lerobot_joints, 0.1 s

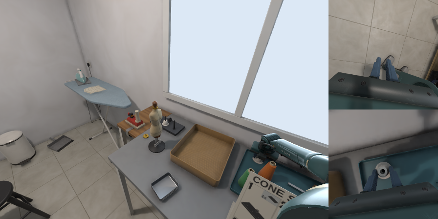R joints 27 64 -42 48 -119 48 45, 413 -705 832, 20 -35 -91, -86 -51 1, 32. L joints -19 12 3 31 -89 12 -57, 61 353 487, 22 -1 -98, 49 -86 12, 15. Torso joints 498. Base. Camera 114 -29 1450, 81 -28 -51, -33 -95 0
{"right_j1.pos": 26.9, "right_j2.pos": 63.8, "right_j3.pos": -41.6, "right_j4.pos": 48.3, "right_j5.pos": -119.3, "right_j6.pos": 47.7, "right_j7.pos": 45.5, "right_grip.pos": 29, "left_j1.pos": -19.2, "left_j2.pos": 11.9, "left_j3.pos": 2.7, "left_j4.pos": 31.5, "left_j5.pos": -88.8, "left_j6.pos": 12.3, "left_j7.pos": -57.0, "left_grip.pos": 14, "t1.pos": 498.2, "forward.pos": 0.0, "left.pos": 0.0, "turn_left.pos": 0.0}

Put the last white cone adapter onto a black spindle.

{"right_j1.pos": 26.9, "right_j2.pos": 63.7, "right_j3.pos": -41.6, "right_j4.pos": 48.3, "right_j5.pos": -119.3, "right_j6.pos": 47.7, "right_j7.pos": 45.5, "right_grip.pos": 24, "left_j1.pos": -19.2, "left_j2.pos": 11.9, "left_j3.pos": 2.7, "left_j4.pos": 31.5, "left_j5.pos": -88.8, "left_j6.pos": 12.3, "left_j7.pos": -57.0, "left_grip.pos": 14, "t1.pos": 498.2, "forward.pos": 0.2, "left.pos": 0.1, "turn_left.pos": 0.0}
